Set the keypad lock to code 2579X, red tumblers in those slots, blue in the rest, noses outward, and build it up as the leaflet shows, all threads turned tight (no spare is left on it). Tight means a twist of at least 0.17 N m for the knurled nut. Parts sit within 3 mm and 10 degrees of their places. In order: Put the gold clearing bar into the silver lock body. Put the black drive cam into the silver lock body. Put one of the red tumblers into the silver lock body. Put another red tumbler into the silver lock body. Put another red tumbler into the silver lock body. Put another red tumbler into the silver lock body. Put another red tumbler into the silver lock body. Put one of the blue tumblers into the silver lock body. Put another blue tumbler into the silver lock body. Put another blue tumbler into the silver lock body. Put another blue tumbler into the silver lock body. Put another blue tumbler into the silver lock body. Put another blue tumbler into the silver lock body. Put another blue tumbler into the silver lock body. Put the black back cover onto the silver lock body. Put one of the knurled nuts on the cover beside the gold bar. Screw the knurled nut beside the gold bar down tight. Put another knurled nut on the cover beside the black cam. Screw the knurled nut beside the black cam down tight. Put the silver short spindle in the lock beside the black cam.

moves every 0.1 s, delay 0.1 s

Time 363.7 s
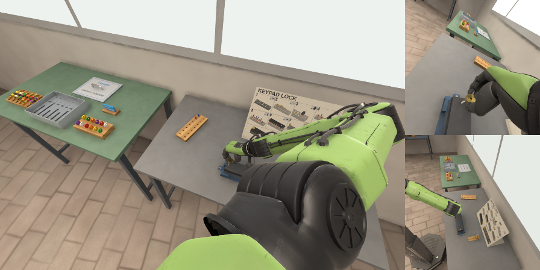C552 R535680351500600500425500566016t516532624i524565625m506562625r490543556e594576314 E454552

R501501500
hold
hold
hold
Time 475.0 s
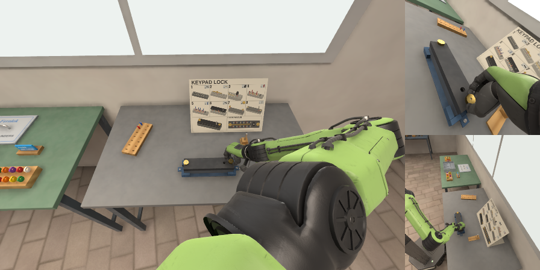C552 R536682351499600500445499583016t514531623i524562625m506560624r490541563e597583306 E454552

R500500500501538500500t502507498i499494498m501498499r500500497
R500500500501537499500t502506499m501498500r500501497
R500500500500537499500t502506499i499495499m500499500r500501497
R499500500499538499500
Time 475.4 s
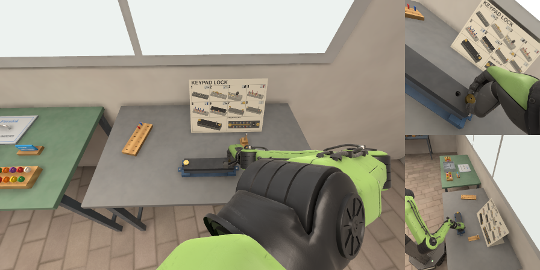C552 R536682351499600501497499600017t514530624i524562625m506561624r490541559e595598296 E454552

R500500501499539499500r500501499
R500500501499539499500
R501500501499540499500
R501500501500540499500
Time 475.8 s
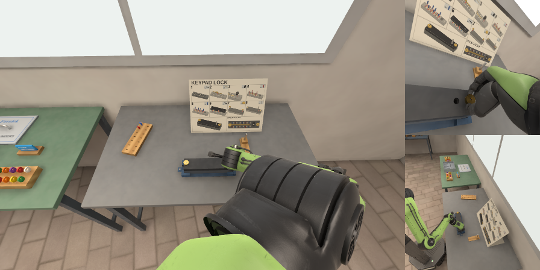C552 R536682351499600500551500586017t514529624i524562626m506561625r490542557e584615290 E454552

R501500501501540499500t503505499i499497499m500499500
R500500500502538499500t501503500i500498500
R500500500503534499500t500501500i501500500m500500499
R501499501502517499500t500498500i500501500m500501500
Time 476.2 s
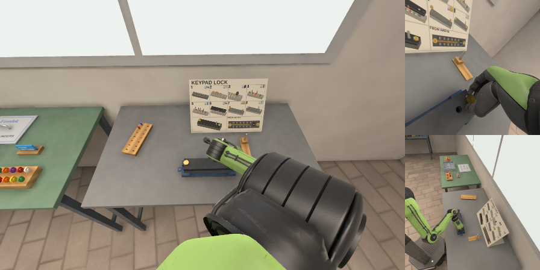C552 R535682351500600501590500545018t514529624i524563626m506561625r490543557e570625292 E454552

R502498502499490499500t501497500i499502500m500502500
R503497502497467500500t501496500i499504500m500503500
R502498500498456500500t501494500i500507500m500507500r500499502
R501500500499452500500r500499505
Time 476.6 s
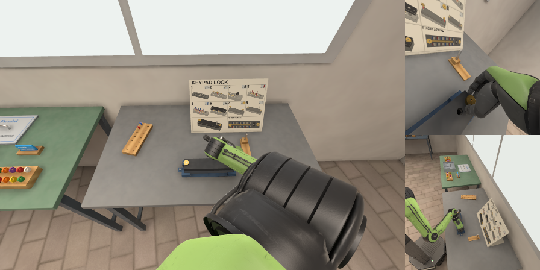C552 R536682351501600501587499550024t514526624i524565626m506564625r490543557e572624292 E454552

R500500500501451500500t501499500i500503499r500498506
R499500500501453500500r500499506
R499500499501455501500r500499504
R500500500501458501500
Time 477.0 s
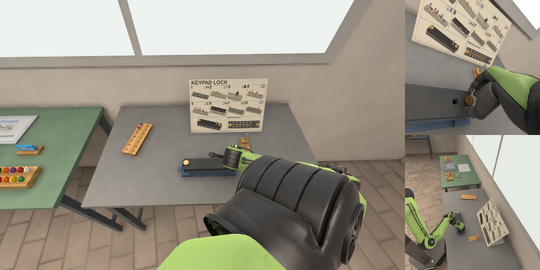C552 R536681352501600501534499594032t515523624i524570625m506570625r490540563e588610291 E454552

R500500500500459501500r500500501
R499500500498459501500t500505500i500496500m500495500r500500501
R499500500498458500500
R498501500500458499500t500505500i500496500m500495500
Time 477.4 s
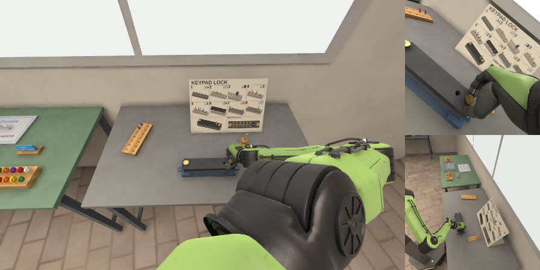C552 R536681351499600501474499597030t515525624i524570625m506569625r490540566e597590301 E454552

R498502500502458499500t500504500i500496500m500496500
R499501499505462499500i500496500
R500501498508467498500i500501500m500500499
Rt500508497i500499499m500498498r500500498
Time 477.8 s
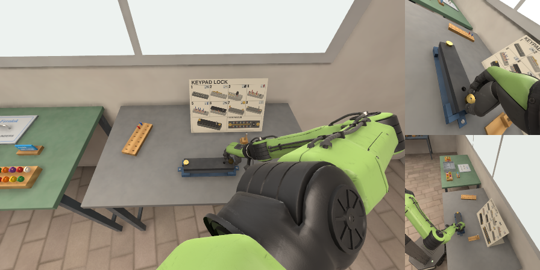C552 R536682351501600504424498565020t515529625i524564625m506563625r490540566e596579310 E454552

R500500500499505501500t501514496i499495499m500495498r500500497
R499500501494524503500r500500497
R499499501493535503500t501509498i499496499r500500497
R500499501495539502500t501512497r500500497
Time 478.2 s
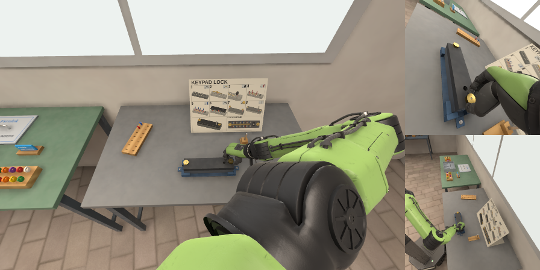C552 R535682351500600505424497565018t515530624i524563625m506563624r490540563e596580309 E454552

R500499501498540501500t504513496i499496498m500495498r500500497
R500499500500539501500t505513496i499495498m500495498r500500497
R499500500501538501500t504515496i499493499m500494499r500501497
R499500500501537500500i499492498m500494498
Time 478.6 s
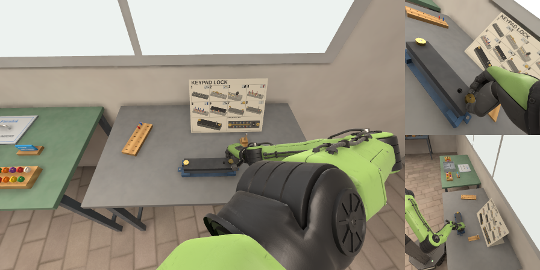C552 R536682351499600500470499595017t515531624i523564625m506561624r490540559e597589301 E454552

R498500501500537499500t502516495r500501498
R498500501499538499500t502514496i499494498m500496498r500501499
R499500502499539499500t503512497i499495499m500497499
R499500502499540500500t505510498r499501499
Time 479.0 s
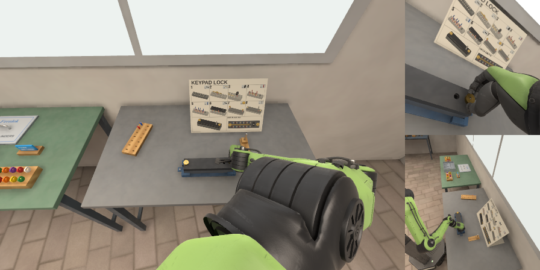C552 R536682351500600501524499597016t513532624i524564625m506561625r490542557e591607292 E454552

R500500502499541500500t505509498i499496499m500497499r499501499
R500500502500541500500t505509498i499497499m500498499
R500500502501540499500t504507498i500498499m500499500
R500500502502538499500t502504499i500499500
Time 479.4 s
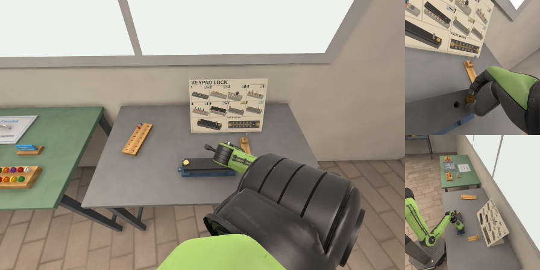C552 R536682351499600500574500568017t514530624i523563625m506561625r489543556e577621291 E454552

R500500502503535499500t500501500i500499500m500499500
R500500502503525499500t500499500i500501500m500501500
R501500502502512499500t501498500i500503500m500503500
Rt502496500i500504500m500504499
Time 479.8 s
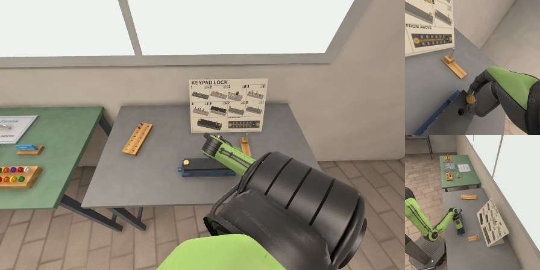C552 R535682351501600503597498526019t511529624i524564625m506562625r489543556e565627293 E454552

Rt503494500i500505500m500507500r500499503
Rt503494500r501498506
Rt503495500r501497506
R500499500499492500500r500499506
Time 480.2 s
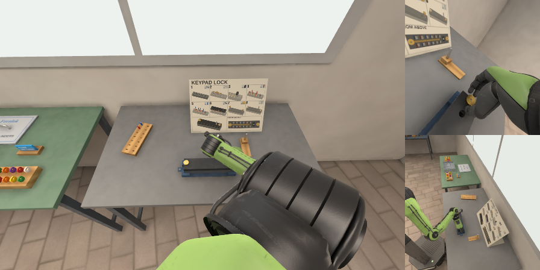C552 R536682351502600504597497523031t514524624i524569625m506569625r490541559e564627294 E454552

R500498500497478501500t501500500r500500504
R501497501497464501500t500501500r500500503
R501498500497456500500t499502500
R500500500499452500500r500500501
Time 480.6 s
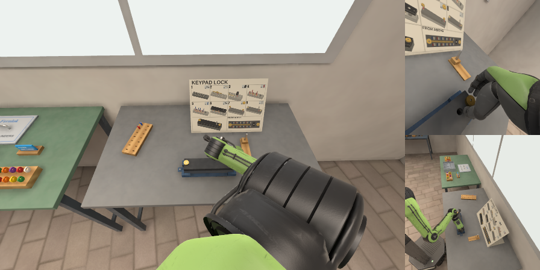C552 R536681351500600501587499550033t516522624i524570625m506570625r490540565e572624292 E454552

R499501500500451500500
R499500500501453500500
R500500499502456501500
R500500499501458502500
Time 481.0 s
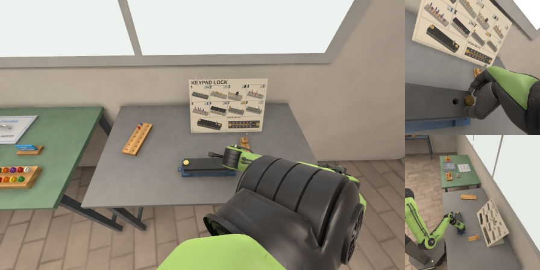C552 R536681352501600501534499594032t515523624i524570625m506570625r490540566e588610291 E454552

R500500500500459501500
R499500501499459500500t500504500i500496500m500495500
R498500501498459500500
R498501500499458500500t500504500i500496500m500495500
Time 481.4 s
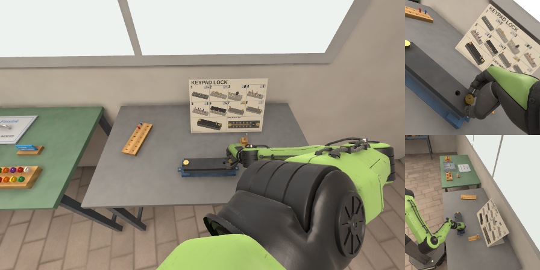C552 R536681352500600501474499597030t515524624i524569625m506569625r490540566e597590301 E454552

R498501499502458499500t500504500i500496500m500496500
R499501498506461499500i500496500
R499501498508467498500t500499500i499500500m500499500
R500501498506483498500t500506498i499497499m500497499r500500499
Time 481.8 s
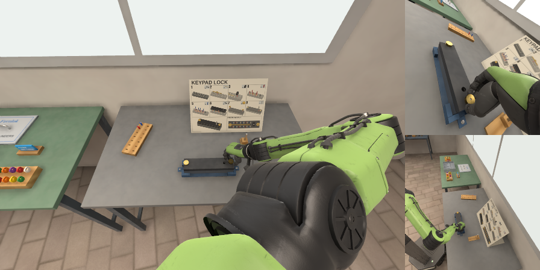C552 R535682351501600504424498565020t515529624i524564625m506563625r490540566e596580309 E454552

R500500500498506501500t501513496i499494498m500495497r500500497
R500500501493524503500t501514496i499493498m500494497
R500500501493534503500t501511497i499494498m500495498r500500497
R500499500496539502500t502509498i499495499m500497499r500500497
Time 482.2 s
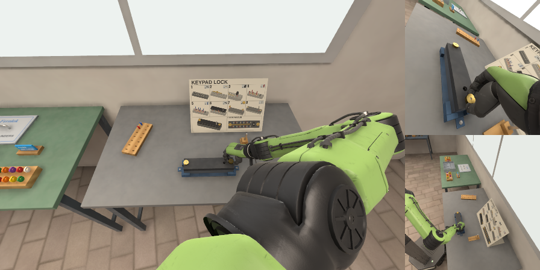C552 R536682351500600504424498565017t514530623i524564625m506561624r490540563e596580309 E454552

R500499500498540502500t505511497
R500499499500539501500t506512497i499494499m500496499r500500497
R500499499501538500500t505514496i499493498
R499500500501537499500t504513496r500501497
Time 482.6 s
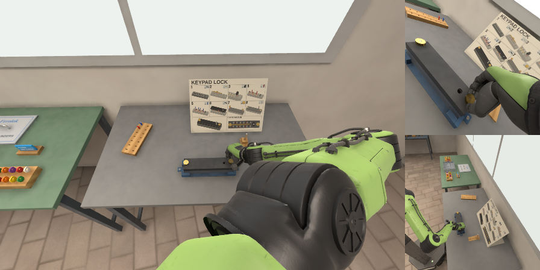C552 R536682351499600500464500593016t513531623i523563625m506560624r490540561e597589302 E454552

R498500500500537499500t504513496i499491497m499495498
R498500501499538499500t504512497i499492498m499496499r500501498
R498500502499539500500i499493498r500501499
R499499502499540500500t505511497m500497499r500501499
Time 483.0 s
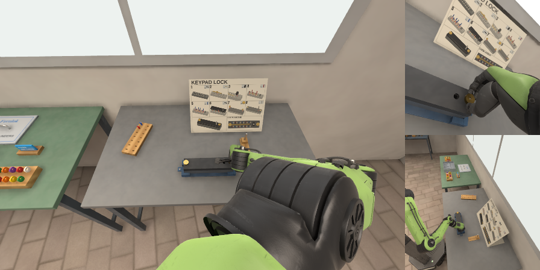C552 R536682351500600501518499598015t514531623i524563625m506560624r490541557e590607292 E454552

R499499502499540500500t505510497i499494498m500498499r500502499
R499500501499540500500t505510498i499495499m500499500
R499499501501540500500t505509498
R500499501502538499500t503505499i499498499m500499500
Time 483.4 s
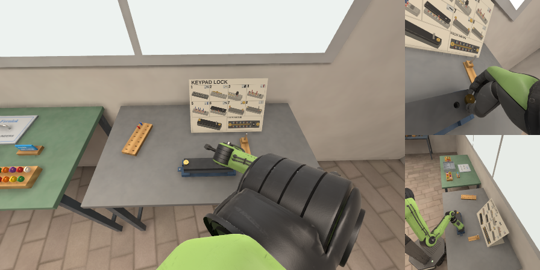C552 R536682351500600500574500568016t513530624i524562625m506559624r490543556e577621291 E454552

R500500502503535499500t500499500i500499500m500499500r500499500
R500499502502517499500t500498500i500501500m500501500
R500498502499489500500t501498500i500503500m500503500
R502497502497467501500t501496500i500504500m500503499
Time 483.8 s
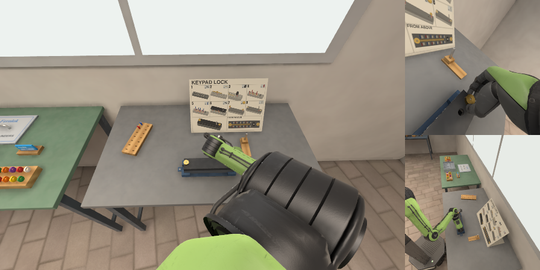C552 R536682351501600503596498530019t513529624i524563625m506561625r490543556e566627293 E454552

R501498501498456501500t501495500i500505500m500508500r500499503
R500499500499452500500i500504500r500499505
R500500500500451500500t501499500r500499506
R499501500501453500500t501500500r500499506
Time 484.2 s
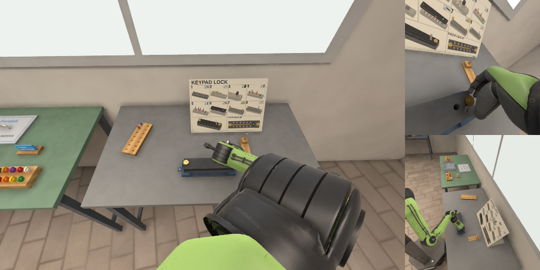C552 R536681352500600500564500576030t514524624i524569625m506568625r490542558e580618291 E454552

R500501500501455501500i500501500r500499505
R500500500501458501500m501501500
R500499500499459501500
R499500500498459501500t500504500i500495500m500495500r500500501
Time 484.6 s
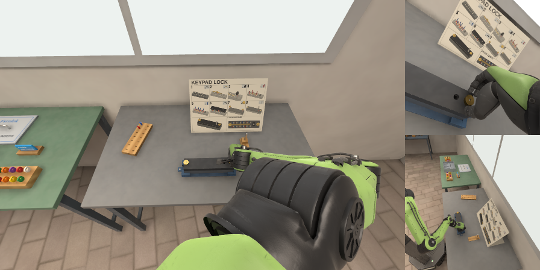C552 R536681352500600502504498600032t515523624i524570625m506570625r490540565e594600295 E454552

R499500500498458500500m500495500
R498501500500458499500t500504500i500495500m500495500
R498501500503458499500t500503500i500496500m500496500
R499501498506462499500t500503500
